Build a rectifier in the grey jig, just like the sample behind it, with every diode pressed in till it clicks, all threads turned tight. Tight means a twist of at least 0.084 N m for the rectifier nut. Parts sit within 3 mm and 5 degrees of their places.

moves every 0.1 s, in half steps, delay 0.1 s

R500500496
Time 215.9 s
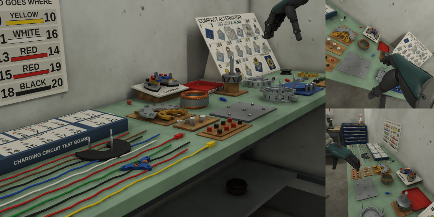C515 R593531564500600500436500577096t515488623i521606624m504606625r487607622l472604602e676494593

B500502500
B502507501
B504515502
B506523504
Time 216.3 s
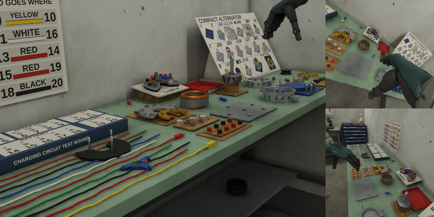C515 R591530562499600500436500577096t515488623i521606624m504606625r487607622l472604602e673494592

B507530505
B509536506
B510543506
B512548507
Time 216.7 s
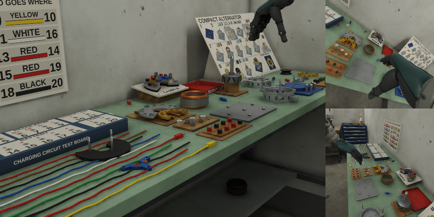C515 R576531554499600500435500576096t515488623i521606624m504606625r487607622l472604602e658494585

B513553508
B514557510
B514562510
B515565510
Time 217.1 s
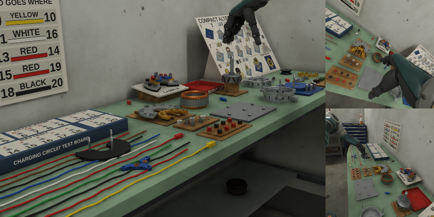C515 R555531542500600500433500574096t515488623i521606624m504606625r487607622l472604602e639494576

B516567510
B516568511
B516569511
B517569511
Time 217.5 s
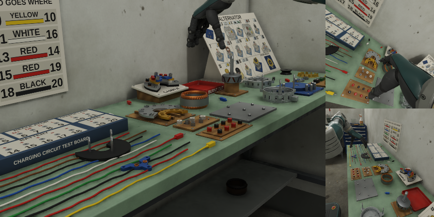C515 R523531522500600500430500572096t515488623i521606624m504606625r487607622l472604602e603494557

B517569510
B516567510
B515564510
B515560510
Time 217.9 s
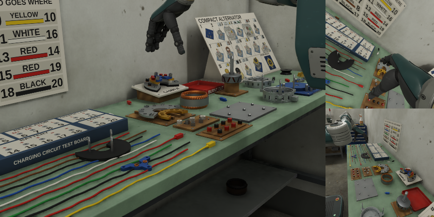C515 R495531503500600500428500570096t515488623i521606624m504606625r487607622l472604602e574494542

B514556509
B512552508
B511547507
B510541506
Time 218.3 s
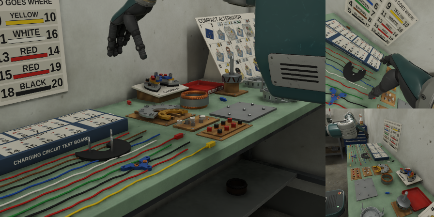C515 R473531488500600500427500568096t515488623i521606624m504606625r487607622l472604602e552494528

B508535505
B507528505
B505521504
B503513502
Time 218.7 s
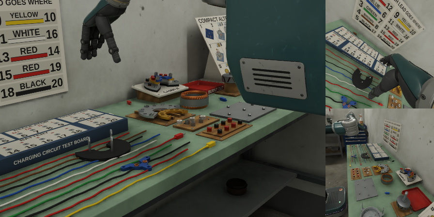C515 R461531479500600500425500567096t515488623i521606624m504606625r487607622l472604602e540494521

B501506500
R504498500
hold
hold
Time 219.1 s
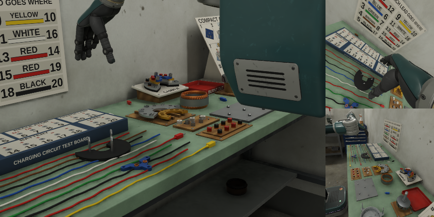C515 R461531478500600500425500567096t515488623i521606624m504606625r487607622l472604602e538494520

hold
hold
hold
hold
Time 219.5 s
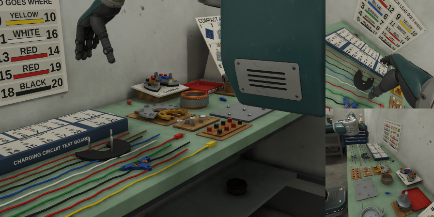C515 R460531479500600500425500567096t515488623i521606624m504606625r487607622l472604602e538494520

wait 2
Ri501500500r500495501
Rm501500500r500472499l501485506
Ri502500500m502500500r501440477l505454502
Rr502442452l507437477
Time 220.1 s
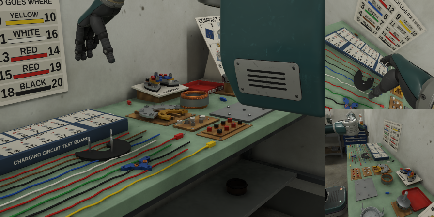C515 R460531479500600500425500567096t515488623i522605624m504606625r487587622l473595607e538494520

Rr505467448l506453454
Rr502492471l504483460
Rl500499479
Rr500500498l501500496
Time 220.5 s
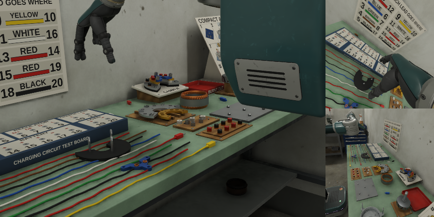C515 R460531479500600500425500567096t515488623i523606624m506606625r490540570l478539565e538494520

Rr500501496l501500496
R500502494
R499506490496498498500r500500498l500500498
R499510484492494496500l500500499e502504502
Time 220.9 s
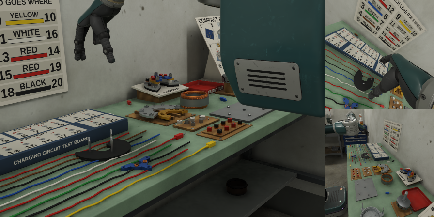C515 R460531478500600500426500567096t515488623i523606624m506606625r490540567l479539560e538494520

R499514478488492495500e502502502
R501520472484492493500e502502502
R500524464480490491500e500508502
R500524458474488491500e502506502
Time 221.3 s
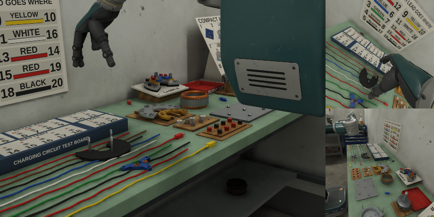C515 R460535473504599489422510562096t515488623i523606624m506606625r490540566l479539559e538495520

R502524452470488492500e502506502
R501522446466488492500e502506502
R501520440462488492500e500512502
R501516436458488492500e500514502
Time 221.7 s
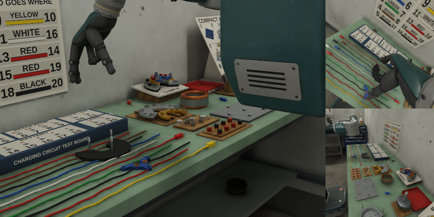C515 R461539462513594467418528550096t515488623i523606624m506606625r490540566l479539559e538496520

R499510434452490494500e504510504
R495500432448494495500e504510504
R489488434444500497500e504512504
R481480437440504499500e500516502
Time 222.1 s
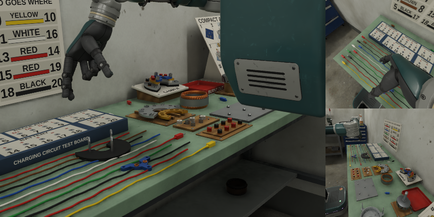C515 R460541449519579441417545533096t515488623i523606624m506606625r490540566l479539559e538498520

R471470445438510501500e500518502
R462462458436516501500e504516504
R451454473434524503500e502514502
R438450493434532503500e502514502
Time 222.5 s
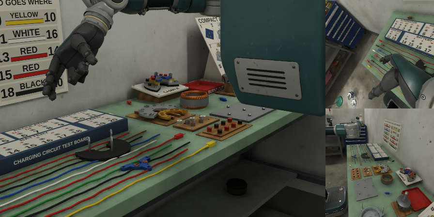C515 R453532436512540409418556513096t515488623i523606624m506606625r490540566l479539559e538501521

R429448512436540503500e502514502
R426450532440544499500
R432454544442546495500
R443454551443546489500
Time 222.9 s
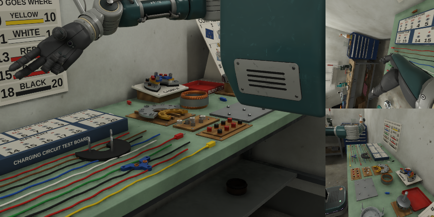C515 R439521439488500401420560510096t515488623i523606624m506606625r490540566l479539559e539504521

R453454551445542485500
R463456550445538481500
R471464550445536477500
R475474551447534473500
